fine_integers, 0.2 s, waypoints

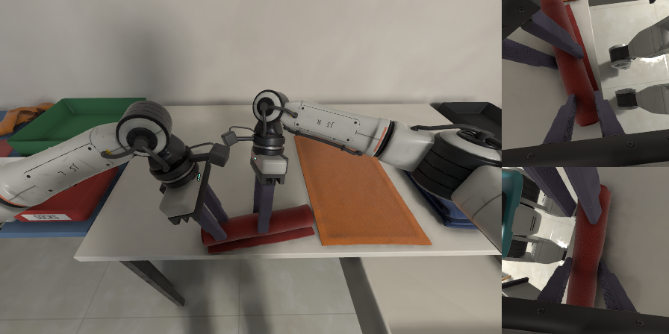R 394 -22 855, -47 7 -88, 88 16 -46, 48. L 366 67 878, -6 -30 -95, -100 -1 6, 34. Base. Head 0 46. Camera 151 0 1286, 70 0 -72, 0 -100 0
39432,-2199,85478,-17635,-20417,3627,4845,36633,6677,87835,20512,-20138,2451,3376,0,0,0,14,7988

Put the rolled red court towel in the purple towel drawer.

39332,-2200,85278,-17639,-20408,3627,3845,36655,6690,87823,20517,-20123,2429,3375,7,0,0,14,7976
